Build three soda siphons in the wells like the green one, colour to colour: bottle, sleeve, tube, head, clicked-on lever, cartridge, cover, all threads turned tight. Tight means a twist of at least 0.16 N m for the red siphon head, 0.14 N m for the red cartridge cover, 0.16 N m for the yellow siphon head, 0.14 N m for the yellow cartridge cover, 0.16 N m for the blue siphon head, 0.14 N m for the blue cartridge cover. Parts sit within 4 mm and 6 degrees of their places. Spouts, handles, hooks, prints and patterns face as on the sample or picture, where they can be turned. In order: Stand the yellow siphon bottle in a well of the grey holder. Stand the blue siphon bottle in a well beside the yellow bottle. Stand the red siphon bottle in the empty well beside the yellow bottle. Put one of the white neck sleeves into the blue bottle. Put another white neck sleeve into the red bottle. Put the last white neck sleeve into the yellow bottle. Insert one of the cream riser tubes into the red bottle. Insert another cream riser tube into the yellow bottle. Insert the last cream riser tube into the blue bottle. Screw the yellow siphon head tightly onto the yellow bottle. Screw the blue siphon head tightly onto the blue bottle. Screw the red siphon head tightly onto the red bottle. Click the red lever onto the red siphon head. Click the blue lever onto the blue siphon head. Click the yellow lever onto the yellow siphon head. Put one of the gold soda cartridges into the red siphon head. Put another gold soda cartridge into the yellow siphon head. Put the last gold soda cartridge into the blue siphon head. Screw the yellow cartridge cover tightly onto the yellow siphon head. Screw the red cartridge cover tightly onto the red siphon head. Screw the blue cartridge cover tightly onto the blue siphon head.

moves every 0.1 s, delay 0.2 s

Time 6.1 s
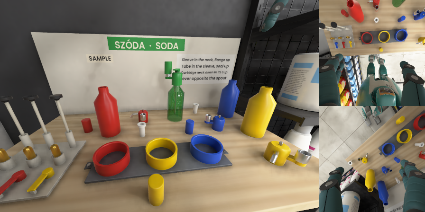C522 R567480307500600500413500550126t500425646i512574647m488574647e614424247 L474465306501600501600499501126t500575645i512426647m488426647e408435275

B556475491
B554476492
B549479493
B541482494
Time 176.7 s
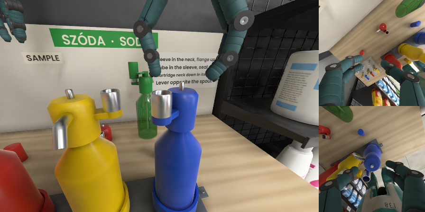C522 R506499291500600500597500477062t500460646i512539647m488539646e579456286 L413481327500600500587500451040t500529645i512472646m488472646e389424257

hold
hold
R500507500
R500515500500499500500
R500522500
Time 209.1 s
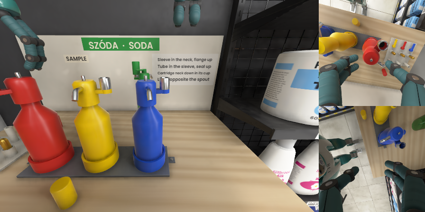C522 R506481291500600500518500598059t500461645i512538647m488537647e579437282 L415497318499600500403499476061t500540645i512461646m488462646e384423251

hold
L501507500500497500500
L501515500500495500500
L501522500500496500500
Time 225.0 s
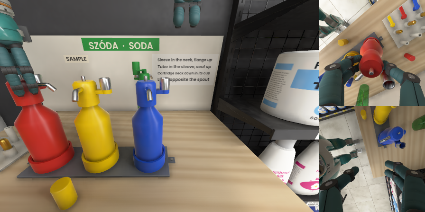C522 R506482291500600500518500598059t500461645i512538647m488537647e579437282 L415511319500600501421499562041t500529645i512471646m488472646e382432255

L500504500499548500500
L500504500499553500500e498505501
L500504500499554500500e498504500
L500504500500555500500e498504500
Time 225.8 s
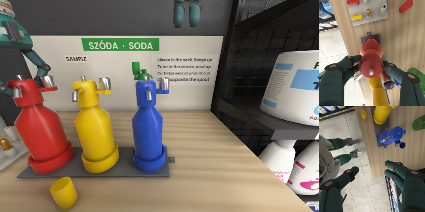C522 R506482291500600500518500598059t500461645i512538647m488537647e579437282 L416511319500600500552500586041t500529644i512471646m488471646e380436255

L500504499500555500500e499502500
L500504499499555500500
L500504500499555500500
L499504500500556500500
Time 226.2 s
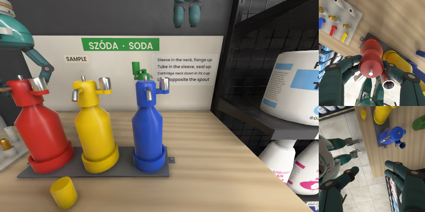C522 R506481291500600500518500598059t500461645i512538647m488537647e579437282 L416511318500600501595500532041t500529644i512471646m488471646e379437255

L499504500500556500500
L500504500499555500500e499504501
L500504500499555500500e500502501
L500504500499554500500e499503500
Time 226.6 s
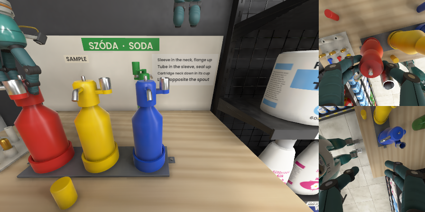C522 R506481291500600500518500598059t500461645i512538647m488537647e579437282 L416511318500600501589501453041t500529644i512471646m488471646e378439255

L500504500500550500500e498505500
L500504500500543500500e499504501
L500504501499526500500
L500504501499510500500
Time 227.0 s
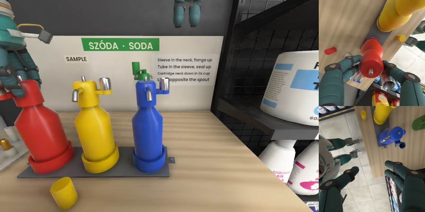C522 R506482291500600500518500598059t500461645i512538647m488537647e579437282 L416512318500600501533501406040t500529644i512471646m488471646e378440255

hold
hold
L501502500t500477493i500519495m500518495
L501501500t500492498i500507499m500506499
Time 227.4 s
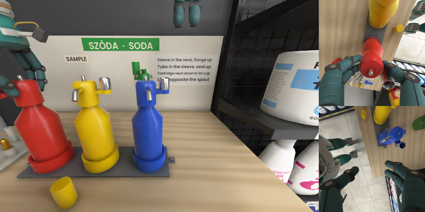C522 R506481291500600500518500598059t500461645i512538647m488537647e579437282 L415512318500600501518501402041t500529644i512471646m488471646e378440255

Lt500501500i500499500m500499500
L500499500
L500489500t500501500i500499500m500499500
L500477501500498500500t500502500i500498500m500498500
L500470501500490500500t500507500i500493500m500492500
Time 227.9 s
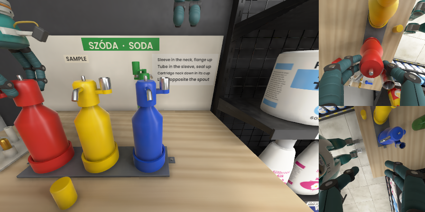C522 R506481291500600500518500598059t500461645i512538647m488537647e579437282 L415511318500600500518500402045t500531645i512469646m488469646e378440254

L500473500500480500500t500509500
L500485500500466500500t500506500
L500495500500455500500e502494499
L500500500500450500500t500501500e502494499
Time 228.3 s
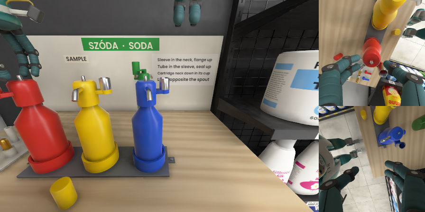C522 R506481291500600500518500598059t500461645i512538647m488537647e579437282 L415499318500600501546501411060t500539645i512463646m488462646e378437253

L500500500500448500500t500500501
L500501500500448500500
L500499500501448500500
L500500500500448500500e503494500
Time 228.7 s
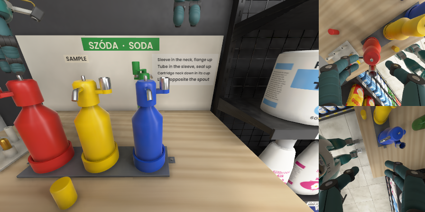C522 R506481291500600500518500598059t500461645i512538647m488537647e579437282 L415499318500600500591500458061t500540645i512462646m488462646e379435253

L500500500500448500500
L500500500500449501500
L500501500500449501500
L500501500500448500500e502496500
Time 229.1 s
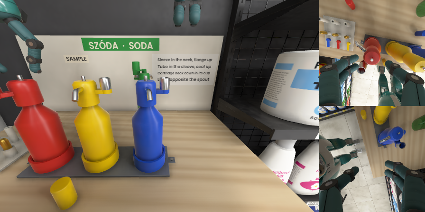C522 R506481291500600500518500598059t500461645i512538647m488537647e579437282 L415499318500600500591500542061t500540646i512462646m488461646e380433253

L500500500501448500500
L500500500501449500500
L500500500500449500500e504494501
L500500500500448500500
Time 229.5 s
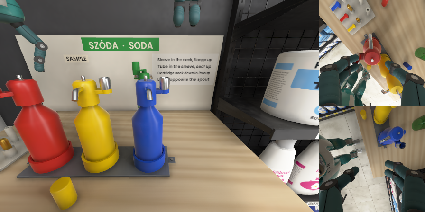C522 R506481291500600500518500598059t500461645i512538647m488537647e579437282 L415499318500600501545500589061t500540646i512462646m488461646e380431252

L500500501500448500500
L500501500500448500500
L500500500500449500500e504493500
L500500500500448500500
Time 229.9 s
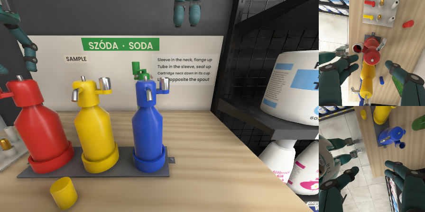C522 R506481291500600500518500598059t500461645i512538647m488537647e579437282 L415499318500600500471500596061t500540646i512462646m488461646e381429252

L500500500500448500500
L500500500500449500500
L500500500500448500500e504492499
L500500500500450501500
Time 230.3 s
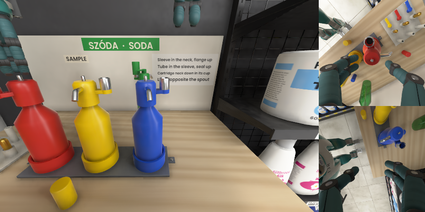C522 R506481291500600500518500598059t500461645i512538647m488537647e579437282 L415499318500600500413500549061t500540646i512462646m488461646e383427252

L500500500500454501500
L500500500501469500500
L499500500500485500500
L500500500500495500500
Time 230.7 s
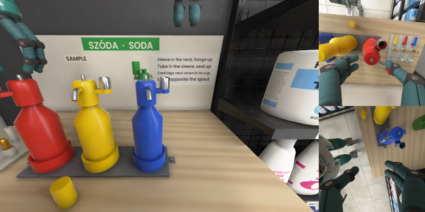C522 R506481291500600500518500598059t500461645i512538647m488537647e579437282 L415499318499600500402500482061t500540646i512462646m488461646e384424252

hold
L500500500
hold
L500501500
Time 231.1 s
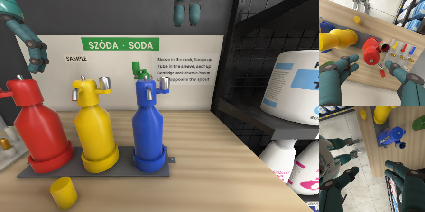C522 R506481291500600500518500598059t500461645i512538647m488537647e579437282 L415499318500600500403500474061t500540646i512462646m488461646e384424252

L500507500500502500500
L500515500
L500522500500502500500
L500524500t500496500i500504501m500504501
L499521500t500488500i500512501m500512501
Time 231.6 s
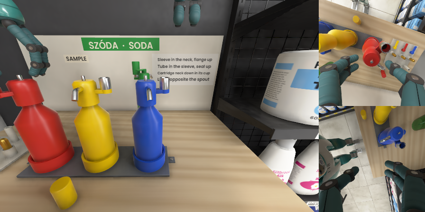C522 R506481291500600500518500598059t500461645i512538647m488537647e579437282 L415504318500600500403500477061t500540646i512462646m488461646e384426253

L500515500t500491499i500507500m500507500
L500509500t500498500i500502500m500502500
Lt500498499i500502499m500502499
Lt500483496i500513497m500513497
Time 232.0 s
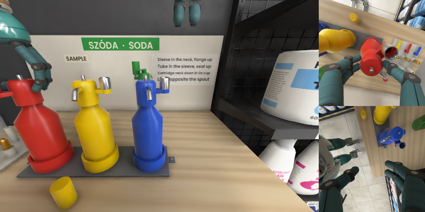C522 R506481291500600500518500598059t500461645i512538647m488537647e579437282 L415511318500600501403500477045t500532645i512469647m488469647e384428255

Lt500470489i500524493m500524493
Lt500463484i500530490m500529491
L500500500500503500500t500466485i500528491m500527491
L500501500500517500500t500467486i500526491m500526492
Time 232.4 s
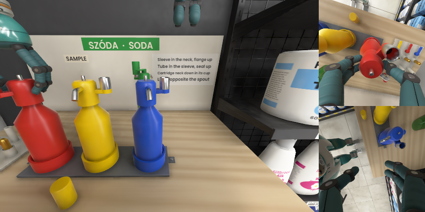C522 R506481291500600500518500598059t500461645i512538647m488537647e579437282 L415511318500600501403500477041t500529645i512471646m488471646e384428255

L500503500500533500500t500469488i500525492m500524493
L501503500499544500500t500471489i500524493m500523493e500503502
L501503500499550500500i500523493m500522493
L501503500499552500500t500472490m500521494
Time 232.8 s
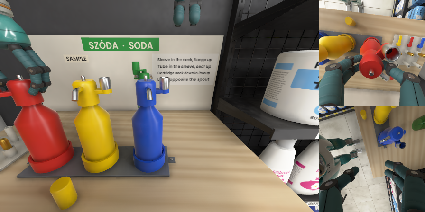C522 R506481291500600500518500598059t500461645i512538647m488537647e579437282 L415512318500600501400500509040t500529645i512471646m488472646e383430255

L500503500500551500500i500522493
L500503500500551500500
L500503500499552500500e498505501
L501503500499552500500
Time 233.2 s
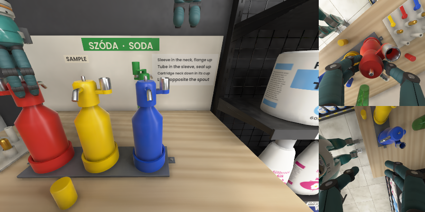C522 R506482291500600500518500598059t500461645i512538647m488537647e579437282 L415512319500600501434499575041t500529645i512471646m488472646e381432255

L501504500500551500500
L501505500500552500500
L501506500499552500500t500473490e499504501
L500507500499552500500e500503502
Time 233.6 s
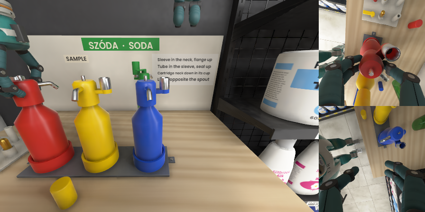C522 R506481291500600500518500598059t500461645i512538647m488537647e579437282 L415512319500600501503499600041t500529645i512471646m488471646e380435255

L501508499499551500500
L500508499499551500500
L500508499499552500500
L500509499499552500500t500472490i500524493m500523494
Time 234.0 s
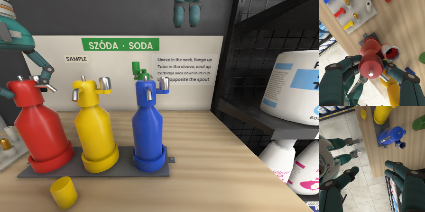C522 R506481291500600500518500598059t500461645i512538647m488537647e579437282 L416512319500600501571500570041t500529644i512471646m488471646e380436255

L500509499499551500500e498505500
L499508499499552500500e499503500
L499509499499552500500e498505500
L499509499499547500500e498506501
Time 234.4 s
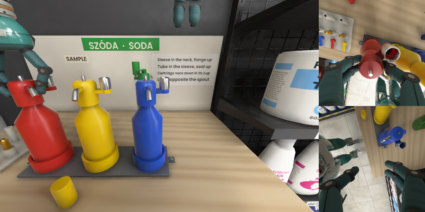C522 R506481291500600500518500598059t500461645i512538647m488537647e579437282 L416512319500600501600500502040t500529644i512471646m488471646e379438255

L500508499499540500500e498506501
L500508500499525500500e499504501
hold
hold
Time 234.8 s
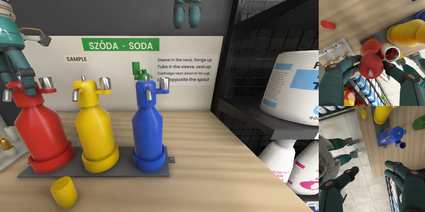C522 R506481291500600500518500598059t500461645i512538647m488537647e579437282 L416512318499600501583501444040t500529644i512471646m488471646e378439255

hold
L501505500t500478493i500518496m500518496
L501502500t500492498i500506499m500506499
L501501500t500501500i500499500m500499500
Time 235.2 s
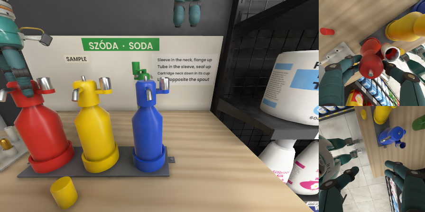C522 R506481291500600500518500598059t500461645i512538647m488537647e579437282 L415512318499600501581501441041t500529644i512471646m488471646e378439255

Lt500502500i500498500m500498500
Lt500503500i500497500m500497500
Lt500504500i500497500m500496500
Lt500507500i500493500m500493500
L500500500t500506501i500495500
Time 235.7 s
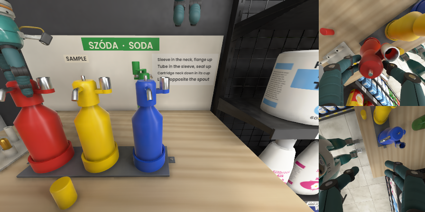C522 R506481291500600500518500598059t500461645i512538647m488537647e579437282 L416512318499600500580501441047t500532645i512467647m488467646e378439255

L500492500m500496500
L500482500t500502501m500499500
L500473500
L499471500t500497500i500503500m500503500
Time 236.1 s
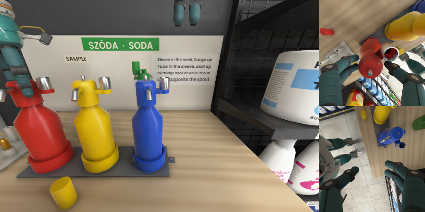C522 R506481291500600500518500598059t500461645i512538647m488537647e579437282 L416510318500600500580500441059t500538645i512462647m488462646e378438254

L494480495t500488500i500512500m500512500
L488492490500498500500t500497500i500502500m500502500
L477505483500497500500t500486497i500511498m500511498
L466515477500496500500t500495500i500505500m500505500
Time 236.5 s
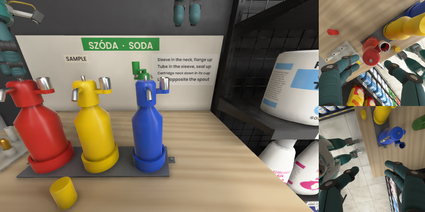C522 R506481291500600500518500598059t500461645i512538647m488537647e579437282 L414500317500600500581501441047t500532646i512468647m488467646e377435250

L457523476500495500500t500496500
L452526479500494500500t500497500i500502500m500502500e481508469
L450528485499494500500t500484495i500512497m500512497e487507475
L449530491500494500500t500501500i500501500m500501500
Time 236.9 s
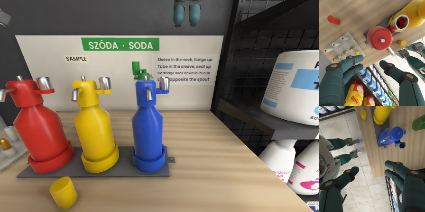C522 R506481291500600500518500598059t500461645i512538647m488537647e579437282 L396508307500600501585501447035t500526645i512474646m488473646e368439238

L450533497500494500500i500498501
L451535503500494500500m500495502
L456538508500495500500t500504501
L460543511500495501500
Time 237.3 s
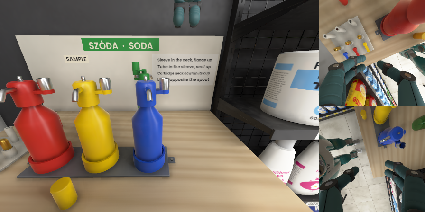C522 R506482291500600500518500598059t500461645i512538647m488537647e579437282 L377520305500600500589500454031t500525645i512476646m488476646e365443233

L468546512500496501500
L475548510e506520524
L484542507501499500500e506517520
L492533504
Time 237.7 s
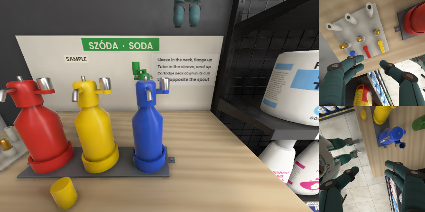C522 R506481291500600500518500598059t500461645i512538647m488537647e579437282 L361539309500600500592500460035t500527645i512474647m488474647e367451242

L497519501501499501500
L500509500
L500502500
hold
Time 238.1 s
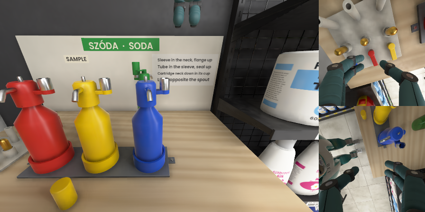C522 R506482291500600500518500598059t500461645i512538647m488537647e579437281 L358551311500600501592501461035t500527645i512474647m488474647e368456246

hold
hold
L501510502
L502521503
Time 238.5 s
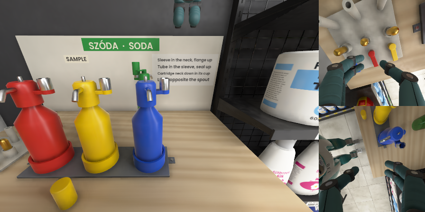C522 R506482291500600500518500598059t500461645i512538647m488537647e579437282 L358552311499600501592501461035t500527645i512474647m488474647e368456246

L502528503
L501527502t500496500i500504500m500504500
L500519501500501499500t500489500i500512500m500512500
L500509500t500489500i500512500m500512500
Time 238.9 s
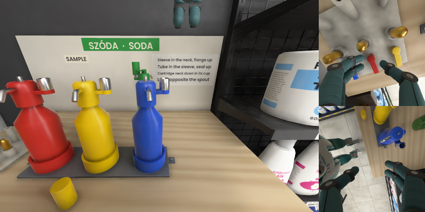C522 R506482291500600500518500598059t500461645i512538647m488537647e579437281 L358563312500600500592500461031t500525645i512476647m488476647e370462250

L500503500500500500500t500499500i500502500m500502500
Lt500493498i500505498m500506498
Lt500488495i500509496m500509496
Li500510497m500510497
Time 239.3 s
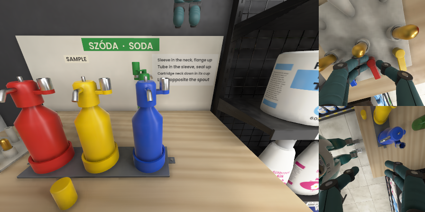C522 R506482291500600500518500598059t500461645i512538647m488537647e579437282 L358564312500600500592500461017t500518645i512483646m488483646e370464251

Lt500492497i500507498m500508498
Lt500491497
Lm500508497
hold
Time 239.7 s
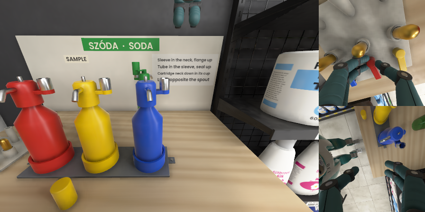C522 R506482291500600500518500598059t500461645i512538647m488537647e579437282 L358564312500600500592500461012t500515644i512486646m488485646e370463251

hold
L500490500
L500479500
L501466500500498500500
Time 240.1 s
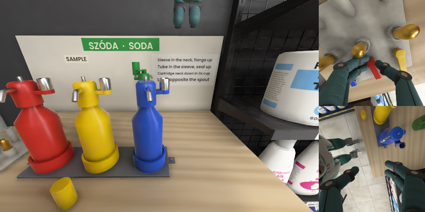C522 R506482291500600500518500598059t500461645i512538647m488537647e579437282 L358563312500600500592500461012t500515645i512486646m488485646e370463250

L503459500500495500500t500490496i500507498m500509497
L507453501500489500500
L511452502499483500500t500489496i500508498e499476490
L515452503499475500500i500508497e501476492
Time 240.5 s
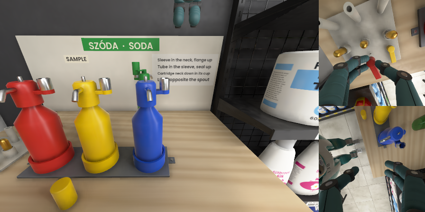C522 R506482291500600500518500598059t500461645i512538647m488537647e579437282 L360546312500600501595500469012t500515644i512486646m488485646e368454245

L519455503500468500500t500488495i500509496m500511496e501479492
L523458504500462500500
L525462505500458500500t500487494i500510496m500512495
L526468505500456500500
